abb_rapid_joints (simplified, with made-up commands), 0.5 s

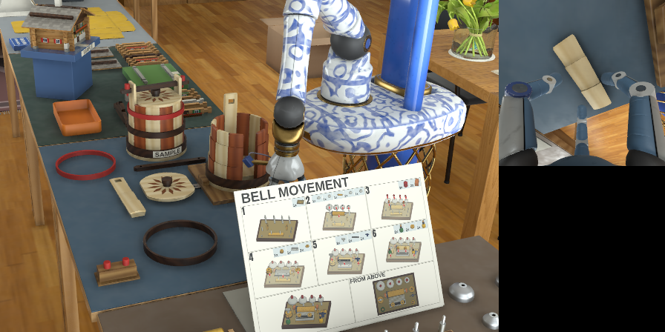R joints -23 46 12 109 -20 27 -151, 430 235 41, 1 0 -100, -94 -33 -1, 68, tips 0 -42 146, 36 21 146, -36 21 147. Torso joints 576. Base. Camera 1337 1449 899, -50 -75 -44, -84 53 4
MoveAbsJ [-22.8,45.7,11.9,109.4,-19.6,26.6,-150.7], v10, fine, tool0;
g_MoveTo 67.9;
Set_thumb [0.0,-41.8,146.3];
Set_index [36.4,20.6,146.4];
Set_middle [-36.5,21.3,146.7];
Set_torso [575.8];
Set_base [0.0,0.0,0.0];

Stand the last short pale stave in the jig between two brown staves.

MoveAbsJ [-24.4,49.4,9.7,108.3,-17.9,23.4,-152.3], v60, fine, tool0;
g_MoveTo 67.8;
Set_thumb [0.0,-42.4,146.1];
Set_index [36.5,20.6,146.4];
Set_middle [-35.8,20.8,146.6];
Set_base [0.2,-0.1,0.0];
